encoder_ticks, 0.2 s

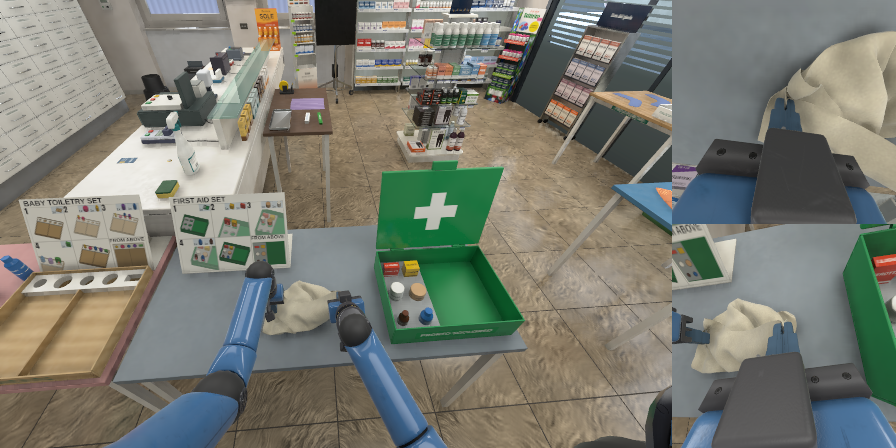R joints -25 -2 104 -19 -54 24, 569 -58 913, 78 7 -62, 8 -100 0, 3. L joints -5 26 63 -1 -83 7, 610 170 805, 10 0 -100, 3 -100 0, 2. Torso joints 717. Base. Camera 115 -6 1649, 73 -6 -68, -8 -100 0
1768,2029,3237,1830,1432,2321,3,1989,2345,2761,2041,1100,2128,2,717,0,0,2048

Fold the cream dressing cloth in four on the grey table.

1767,2040,3250,1831,1404,2319,4,1990,2268,2914,2029,1126,2124,0,717,0,0,2048
